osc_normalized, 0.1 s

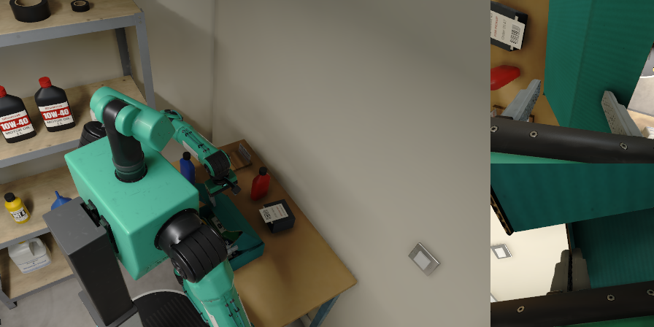R 343 -119 170, 96 -23 14, 23 97 2, 3. L 396 11 311, 16 -4 -99, -97 19 -17, 82. Base. Camera -199 -615 1406, 51 46 -72, 73 -68 8

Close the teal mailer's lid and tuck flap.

[0.000, 0.000, 0.000, 0.000, 0.000, 0.000, 0.99, -0.016, 0.003, -0.086, 0.018, 0.087, -0.003, -0.51, 0.000, 0.000, 0.000]
